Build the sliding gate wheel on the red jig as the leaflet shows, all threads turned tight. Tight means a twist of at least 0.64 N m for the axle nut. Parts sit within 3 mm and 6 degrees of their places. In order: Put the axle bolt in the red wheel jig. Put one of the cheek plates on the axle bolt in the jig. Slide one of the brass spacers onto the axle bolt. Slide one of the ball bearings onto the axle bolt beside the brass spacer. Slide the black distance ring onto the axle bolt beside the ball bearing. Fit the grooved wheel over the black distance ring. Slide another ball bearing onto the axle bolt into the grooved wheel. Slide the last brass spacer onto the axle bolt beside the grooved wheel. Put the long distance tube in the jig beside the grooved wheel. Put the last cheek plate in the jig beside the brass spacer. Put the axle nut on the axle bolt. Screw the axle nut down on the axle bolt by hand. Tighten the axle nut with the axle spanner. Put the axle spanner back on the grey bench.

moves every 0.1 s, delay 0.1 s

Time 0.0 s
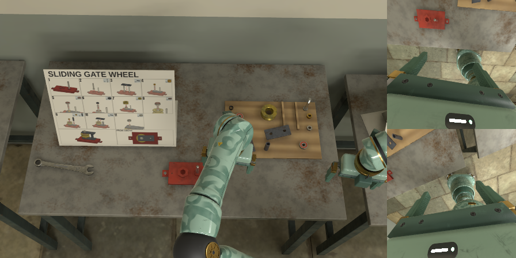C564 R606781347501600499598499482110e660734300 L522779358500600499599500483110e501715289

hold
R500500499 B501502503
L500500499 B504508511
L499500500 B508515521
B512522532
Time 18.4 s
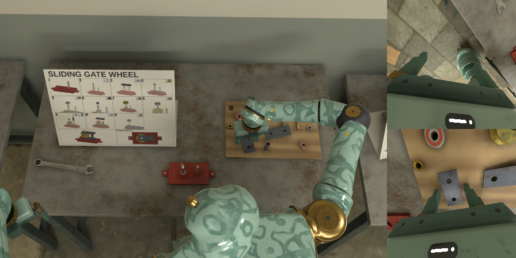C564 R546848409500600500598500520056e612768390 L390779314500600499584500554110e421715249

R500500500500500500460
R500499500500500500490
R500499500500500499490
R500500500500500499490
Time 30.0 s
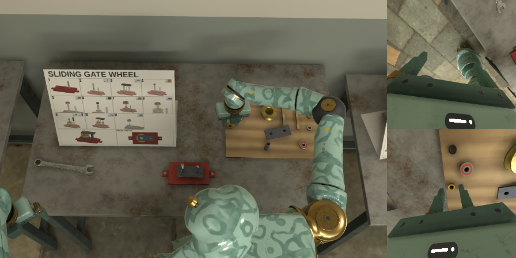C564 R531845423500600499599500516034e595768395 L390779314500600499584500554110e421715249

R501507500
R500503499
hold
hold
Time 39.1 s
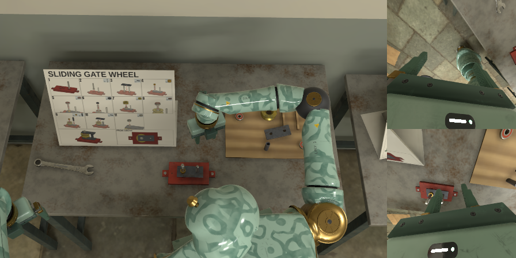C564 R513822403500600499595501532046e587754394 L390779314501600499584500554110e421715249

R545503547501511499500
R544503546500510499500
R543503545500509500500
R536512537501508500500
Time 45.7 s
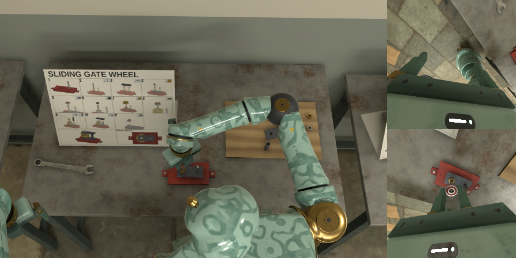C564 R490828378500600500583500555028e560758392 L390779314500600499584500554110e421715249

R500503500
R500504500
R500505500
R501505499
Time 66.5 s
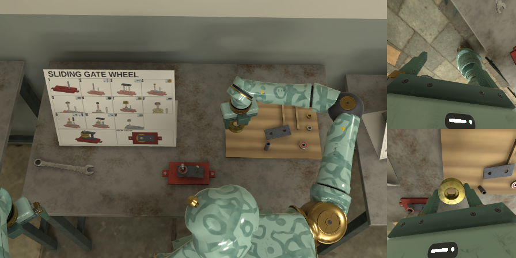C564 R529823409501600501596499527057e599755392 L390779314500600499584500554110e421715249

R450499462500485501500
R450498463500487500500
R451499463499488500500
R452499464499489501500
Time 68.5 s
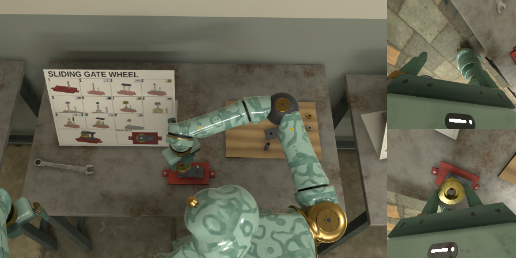C564 R490827379500600500583500555057e560757392 L390779314500600499584500554110e421715249

R501503499
R500503499
R500502500
R500503500
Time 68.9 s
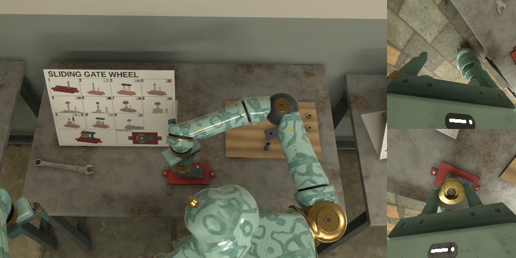C564 R490829378500600500583500556057e560758392 L390779314500600499584500554110e421715249

R500504500
R500504499
R501504499
R501504499
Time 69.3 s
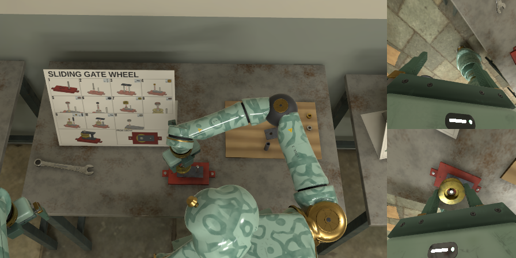C564 R490831378500600500583500555057e559759392 L390779314500600499584500554110e421715249

R500504500
R500504500
R501504500
R501504499
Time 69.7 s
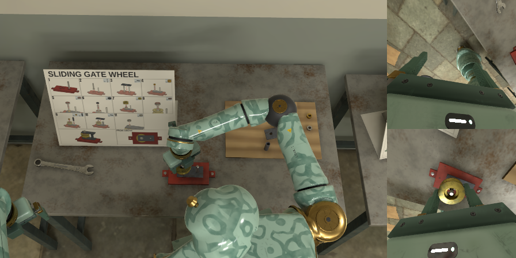C564 R490833378500600500583500555057e559760393 L390779314500600499584500554110e421715249

R500504499
R500504500
R500504500
R501505499
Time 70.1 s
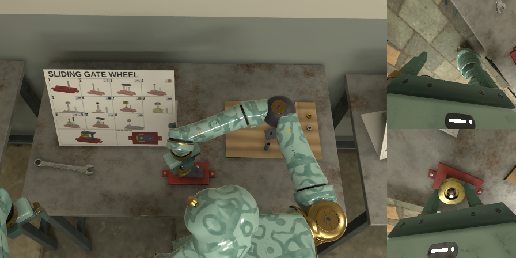C564 R490836379500600500583500555057e559762393 L390779314500600499584500554110e421715249

R501504499
R500504500
R500504500
R500504499
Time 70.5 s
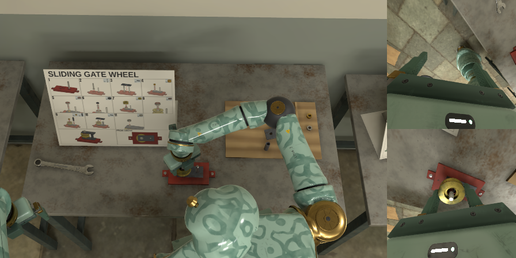C564 R490838379500600500583500556057e559763393 L390779314500600499584500554110e421715249

R501504499
R501504500
R500505500
R500503500
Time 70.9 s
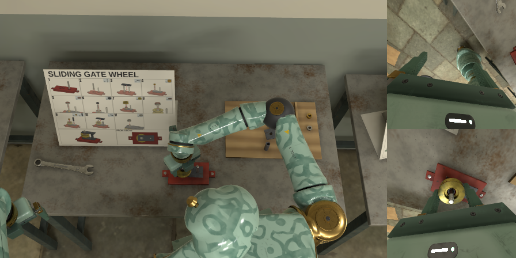C564 R490841378500600500583500555057e558765393 L390779314500600499584500554110e421715249

hold
hold
R500501500500500500511
hold
hold
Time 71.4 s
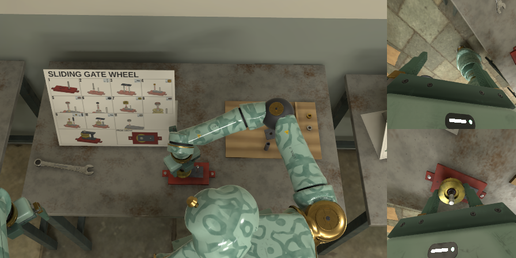C564 R490841378500600500583500555068e558765393 L390779314500600499584500554110e421715249

hold
R501496499
R501490499
R500480500
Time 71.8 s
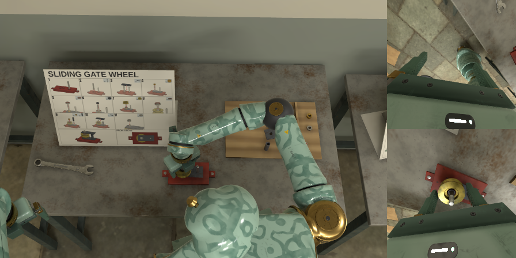C564 R490840378500600500583500555068e559764393 L390779314500600499584500554110e421715249

R500467500
R507460501500501500497
R518460503500503500500
R534471507500506500495
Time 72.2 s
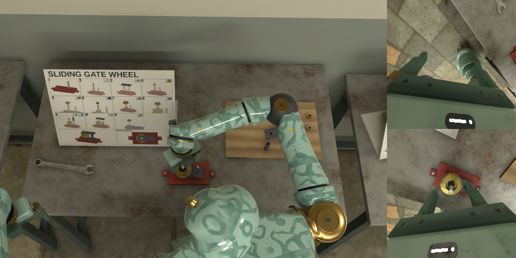C564 R491828379500600500584500555065e561757392 L389779314501600499584500554110e421715249

R551487512500508500500
R562499515499510499495
R566503515499511499500
R565503515500512499495
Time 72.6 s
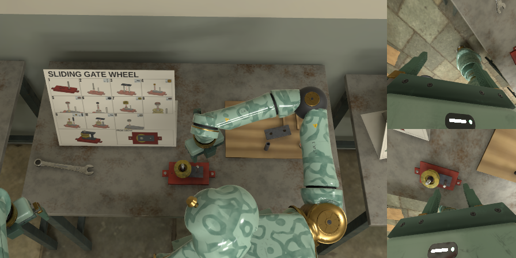C564 R514821385499600500590500543055e589752394 L390779314501600499584500554110e421715249

R565502515500513499500
R565502515499513499496
R564503515499512499500
R564503515500513499500
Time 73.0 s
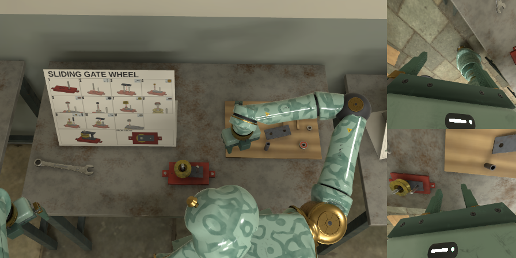C564 R538821391499600500596501528046e610754388 L390779314501600499584500554110e421715249

R565503515500513499500
R565503515500513499500
R565503515500512499500
R565503515500511499500
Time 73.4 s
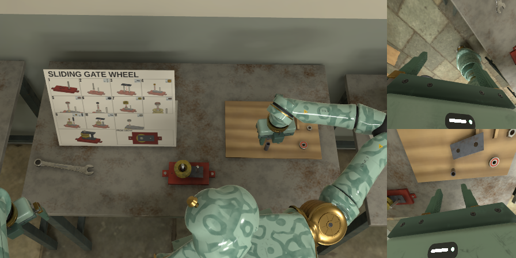C564 R569823399499600500600501507046e639761369 L390779314501600499584500554110e421715249

R564503515500511499500
R555511512500510498500
R539525508500507498500
R522532505500505499500
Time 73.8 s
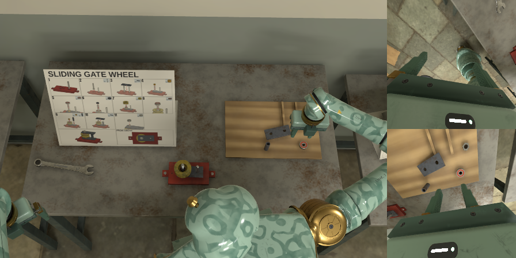C564 R593826404499600500600501493046e649768356 L390778314500600499584500554110e421715249

R510532503500503499500
R503525501
R501516500
R500509499
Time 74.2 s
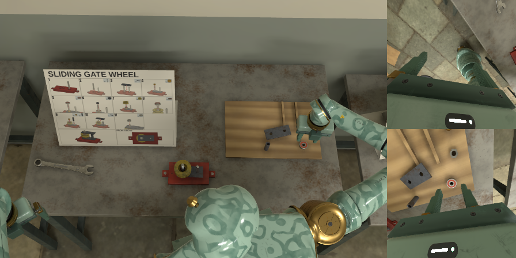C564 R597837405500600500599500489046e649770356 L390779314500600499584500554110e421715249

hold
R500500500
hold
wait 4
R500504500
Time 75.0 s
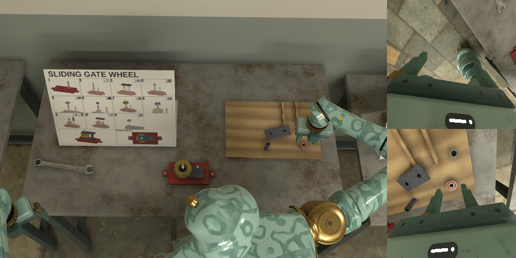C564 R597840405500600500599500489046e649770357 L390779314500600499584500554110e421715249

R500509500
R501513499
R501515499
R500511500
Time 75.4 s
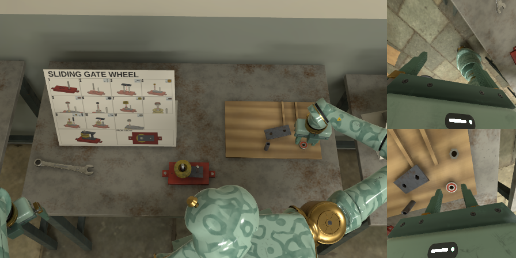C564 R597844405500600500599500489046e648771358 L390779314500600499584500554110e421715249

R500506500
R500503500
hold
hold
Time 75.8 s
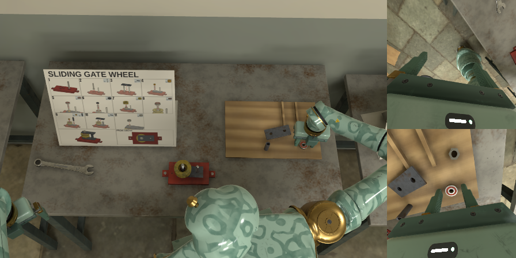C564 R597847405500600500599500489046e648771358 L390779314500600499584500554110e421715249

R500499499500500500460
R500499499500500500460
R500499500500500500466
hold
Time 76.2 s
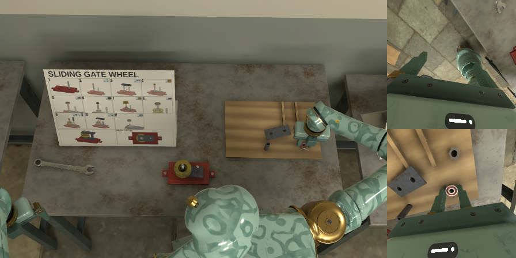C564 R597847405500600500599500489028e648771358 L390779314500600499584500554110e421715249

R500500500
hold
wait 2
R500494499
R500487499
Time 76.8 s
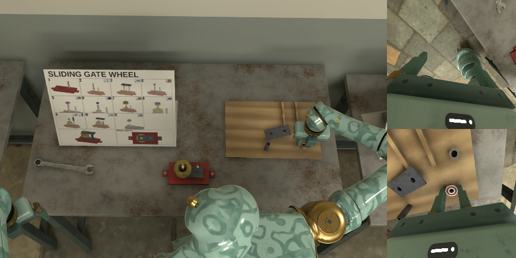C564 R597846405500600500599500489028e648771358 L390779314500600499584500554110e421715249

R500475500
R499464500
R493457498500497500500
R483455495500494500500
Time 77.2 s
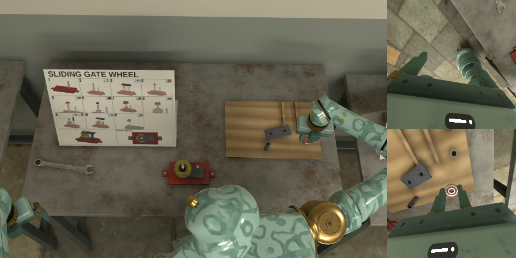C564 R596835405500600500599500490028e649770356 L390779314500600499584500554110e421715249

R465466491499492500500
R449482488499491499500e479481532
R442493486500490500500e471480537
R440497485500489501500e467481536
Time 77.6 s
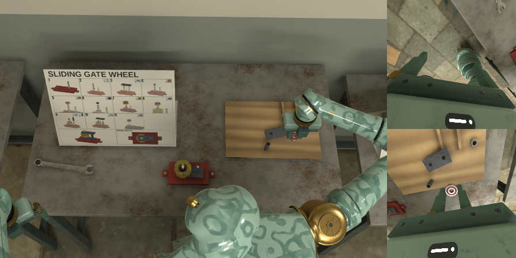C564 R576822401501600501600499504028e641762367 L390779314500600499584500554110e421715249

R440499484500488501500
R439500485500487501500
R439500485500487501500
R439499485499487501500
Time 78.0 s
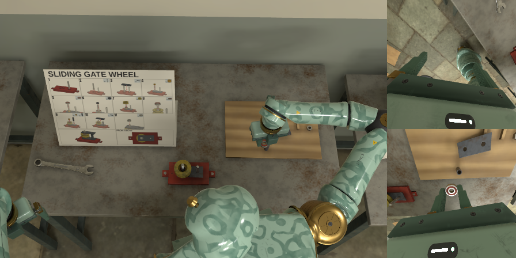C564 R551822394501600501598499522028e622757383 L390779314500600499584500554110e421715249

R439499484499487501500
R440500484500487501500
R439500485500487501500
R438500485500488501500
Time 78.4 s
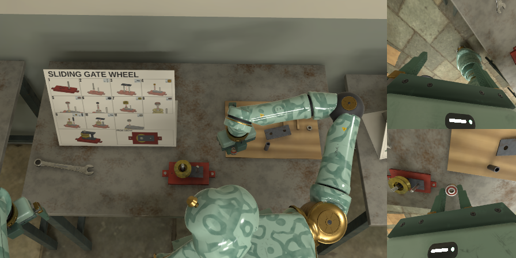C564 R525822387501600500591499540028e596755393 L390779314500600499584500554110e421715249

R440500485500490501500
R443500485500491501500
R450500487500492501500
R456500488500494501500
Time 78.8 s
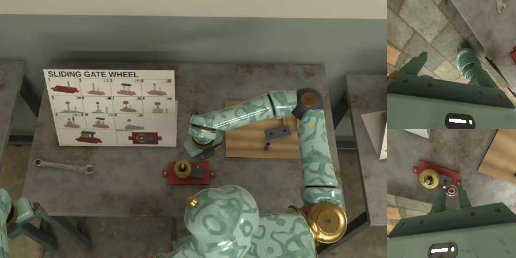C564 R504822382501600500586499551028e577754394 L390779314500600499584500554110e421715249

R466503491500496501500
R475506494
R486508497
R495507499
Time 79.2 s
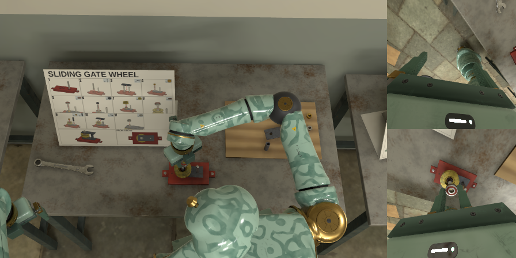C564 R490825378501600500583499555028e560756392 L389779314500600499584500554110e421715249

R499504499
hold
hold
hold
hold
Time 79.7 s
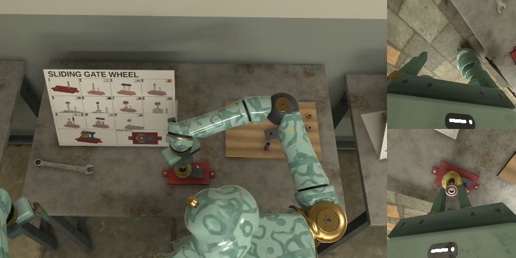C564 R490826378500600500583500556028e560757392 L390779314500600499584500554110e421715249

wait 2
R500500500
R500502500
R501503500
R501503500
R500503500
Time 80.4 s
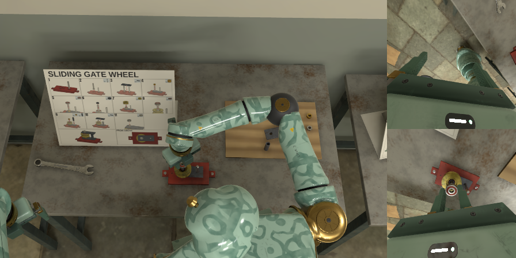C564 R490827378500600500583500555028e560758392 L390779314500600499584500554110e421715249

R500504499
R500504499
R501504500
R501505500
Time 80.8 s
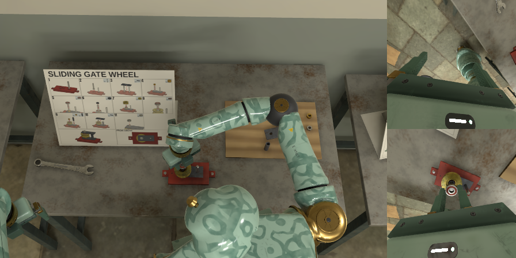C564 R490829378500600500583500555028e560759392 L390779314500600499584500554110e421715249

R500505500
R500505500
R500505500
R500504499
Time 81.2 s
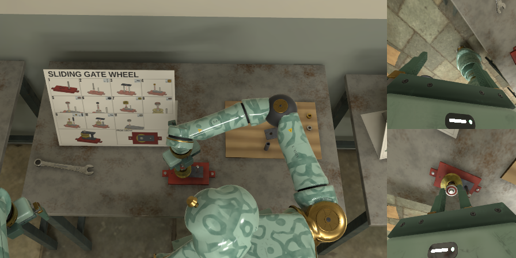C564 R490832378500600500583500556028e559760393 L390779314500600499584500554110e421715249

R500504499
R501505500
R501505500
R500504500
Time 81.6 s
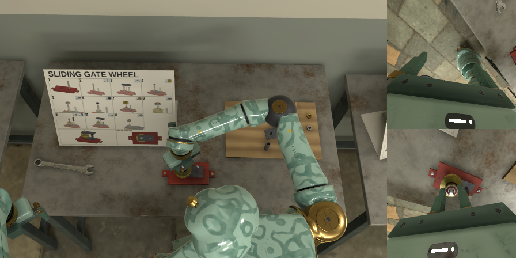C564 R490834378500600500583500556028e559761393 L390779314500600499584500554110e421715249

R500505499
R500505499
R501505500
R501504500
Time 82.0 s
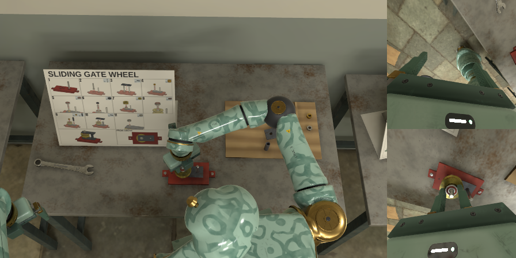C564 R490836378500600500583500555028e559763393 L390779314500600499584500554110e421715249

hold
hold
R500499500
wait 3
R501500499500500500512
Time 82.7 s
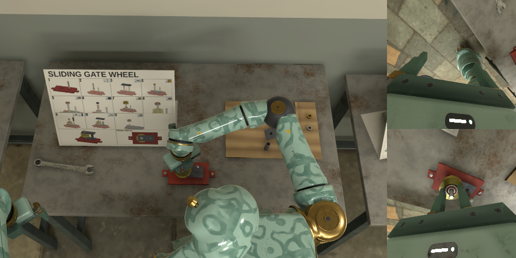C564 R490836378500600500583500556028e559763393 L390779314500600499584500554110e421715249

hold
hold
R500499500
R500497500
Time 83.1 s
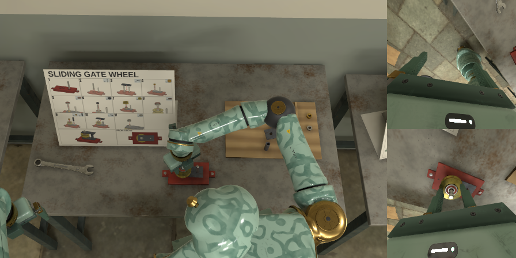C564 R490836378500600500583500556040e559763393 L390779314500600499584500554110e421715249

R500492500
R500483499
R501470499
R509464503500503500500
